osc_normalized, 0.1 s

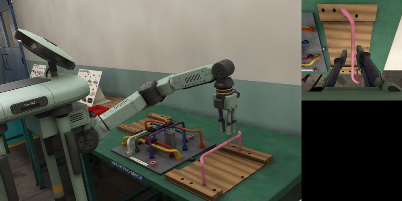R 635 -462 168, -1 1 -100, 0 -100 -1, 26. Base. Camera -290 -1213 652, 58 77 -27, 77 -62 -13

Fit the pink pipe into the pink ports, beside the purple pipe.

[0.002, -0.006, -0.025, 0.000, 0.000, 0.000, 0.56, 0.000, 0.000, 0.000]
